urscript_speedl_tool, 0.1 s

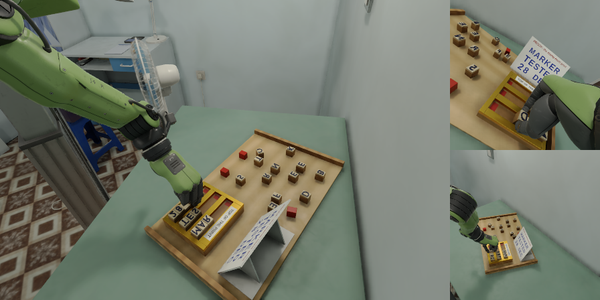R -125 482 396, -4 100 0, 78 3 -63, 9, tips 16 29 124, 16 60 125, 6 45 62, -10 43 56. Base. Camera 1361, -5 64 76, 100 8 0

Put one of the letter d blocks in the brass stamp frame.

speedl(in_tool([0.000, 0.000, 0.019, 0.00, 0.00, 0.00]), a=5)
rq_move(255)
set_thumb([0.000, -0.051, 0.010])
set_index([-0.002, 0.050, 0.010])
set_middle([0.000, 0.000, 0.000])
set_ring([0.000, 0.000, 0.000])
set_base([0.000, 0.000, 0.00])
